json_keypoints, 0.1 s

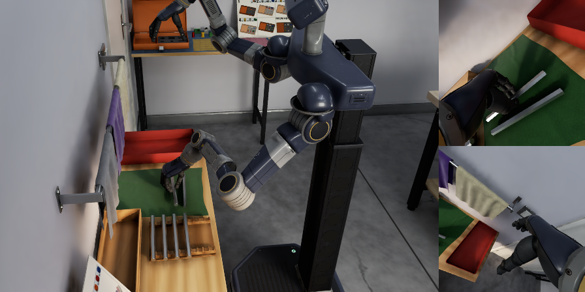R 484 -342 492, 0 0 -100, 100 0 0, 96, tips 15 -12 123, 21 106 124, 4 106 125, -13 107 122, -28 104 102. L 496 -26 27, 0 0 -100, -100 7 0, 8, tips 16 -35 124, 21 -59 125, 4 -57 126, -13 -54 121, -27 -54 109. Base. Camera 492 1303 1057, -11 -83 -54, -99 12 1
{"right": {"points": [484.5, -341.9, 612.0, 426.3, -341.9, 492.1, 542.3, -341.9, 491.9], "thumb": [15.0, -11.9, 123.1], "index": [21.1, 105.6, 124.2], "middle": [3.9, 106.2, 125.3], "ring": [-12.5, 106.7, 121.6], "little": [-28.2, 104.3, 102.2]}, "left": {"points": [495.3, -25.8, 146.5, 481.8, -24.6, 26.5, 509.6, -26.6, 26.5], "thumb": [15.9, -35.3, 124.4], "index": [20.6, -59.0, 125.1], "middle": [3.6, -57.3, 125.7], "ring": [-12.5, -54.4, 121.4], "little": [-27.5, -54.0, 109.4]}, "base": [0.0, 0.0, 0.000]}

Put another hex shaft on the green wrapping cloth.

{"right": {"points": [484.5, -342.2, 611.8, 426.4, -342.3, 491.9, 542.4, -342.2, 491.7]}, "left": {"points": [495.2, -26.5, 138.9, 485.7, -25.7, 18.8, 505.7, -27.1, 18.9], "thumb": [13.6, -54.4, 117.3], "index": [20.3, -48.1, 121.0], "middle": [4.2, -50.3, 122.6], "ring": [-12.0, -52.7, 120.2], "little": [-27.4, -54.0, 109.4]}, "base": [-0.1, 0.2, 0.000]}
